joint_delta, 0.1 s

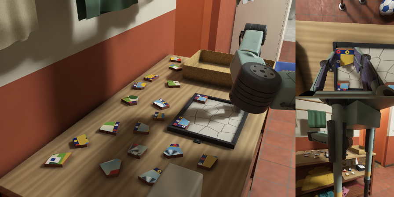R joints -28 98 79 130 77 94 92, 506 -223 51, 0 0 -100, 28 96 0, 50. Torso joints 554. Base. Camera 707 776 560, 14 -87 -47, -99 -16 0

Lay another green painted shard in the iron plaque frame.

R500498504502504498500494
